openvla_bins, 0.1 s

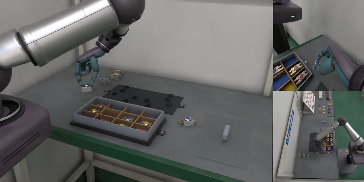R -184 -30 996, -2 99 10, -100 -2 -2, 10, tips 15 29 124, 16 63 125, 6 45 63, -10 43 57, -22 41 51. Camera 501, 0 -90 -43

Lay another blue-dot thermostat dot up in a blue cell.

131 136 114 129 140 135 0 128 127 128 128 129 129 128 128 128 128 128 128 128 128 128
